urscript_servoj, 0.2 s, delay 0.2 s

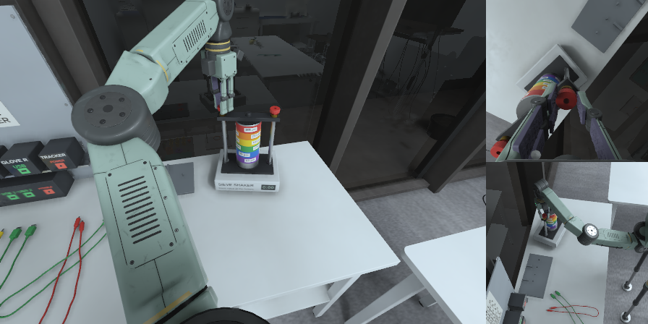R joints -25 113 82 58 74 108 18, 828 -78 1059, 0 0 -100, 83 56 0, 28. Torso joints 618. Base. Head -12 42. Camera 238 -18 1354, 73 -15 -67, -21 -98 0
servoj([-0.4278, 1.9707, 1.4267, 1.0184, 1.2889, 1.8906, 0.3108])
rq_move(197)
set_torso([0.618])
set_base([0.000, 0.000, 0.0000])
set_head([-0.2096, 0.7318])

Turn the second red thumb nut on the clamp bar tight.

servoj([-0.4199, 1.9413, 1.3763, 1.0162, 1.3417, 1.9210, 1.1897])
rq_move(208)
